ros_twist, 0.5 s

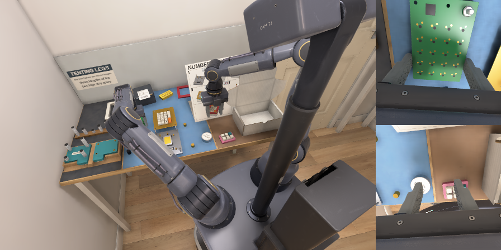R 379 -60 974, 0 0 -100, -27 -96 0, 50. L 612 281 871, 0 0 -100, -28 -96 0, 82. Base. Camera -192 301 1590, 66 -25 -71, -45 -89 -10

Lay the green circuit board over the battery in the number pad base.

right_twist: {linear: {x: 0.000, y: 0.000, z: 0.000}, angular: {x: 0.00, y: 0.00, z: 0.00}}
right_gripper: {position: 0.050}
left_twist: {linear: {x: -0.009, y: -0.003, z: 0.073}, angular: {x: 0.00, y: 0.00, z: 0.00}}
left_gripper: {position: 0.071}
cmd_vel: {linear: {x: 0.000, y: 0.000}, angular: {z: 0.000}}
